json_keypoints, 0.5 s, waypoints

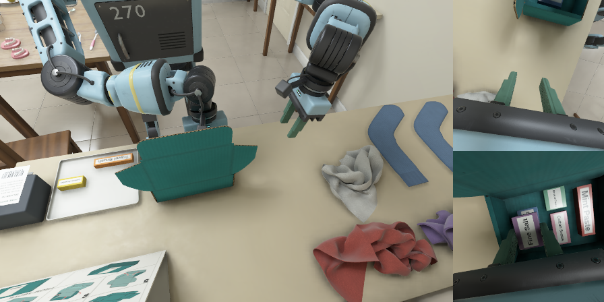R 481 100 86, 26 1 -97, 2 -100 0, 39. L 518 305 193, -2 -17 -99, -100 1 2, 40. Base. Camera 869 43 627, -57 16 -80, 24 97 2
{"right": {"points": [449.5, 98.9, 201.9, 480.2, 129.2, 86.1, 481.4, 69.9, 86.1]}, "left": {"points": [520.7, 325.7, 311.5, 488.0, 305.7, 193.9, 548.1, 305.0, 192.6]}, "base": [0.0, 0.0, 0.000]}

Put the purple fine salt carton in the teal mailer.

{"right": {"points": [449.4, 99.6, 158.6, 480.2, 137.6, 42.9, 481.8, 63.4, 42.8]}, "left": {"points": [520.8, 325.8, 311.7, 488.1, 305.7, 194.1, 548.2, 305.1, 192.9]}, "base": [0.1, 0.1, 0.000]}
